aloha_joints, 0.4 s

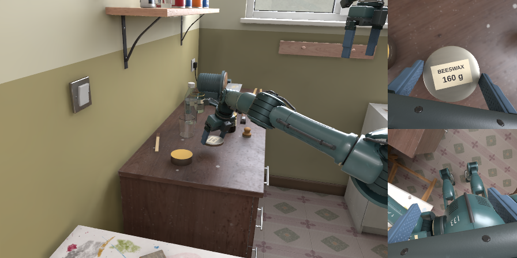R joints 162 -1 -110 61 -18 111 -118, 286 33 451, 0 0 -100, 0 -100 0, 110. L joints 104 20 -123 51 -74 59 -146, 697 220 61, 38 3 -92, 9 -100 1, 91. Torso joints 306. Camera -192 896 560, 77 -50 -38, -54 -84 3
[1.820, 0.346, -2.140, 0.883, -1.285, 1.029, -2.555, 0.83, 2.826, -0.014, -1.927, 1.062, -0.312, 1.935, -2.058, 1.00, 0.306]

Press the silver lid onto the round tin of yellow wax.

[1.861, 0.469, -2.169, 0.874, -1.307, 1.089, -2.454, 0.68, 2.826, -0.014, -1.926, 1.062, -0.312, 1.935, -2.058, 1.00, 0.306]
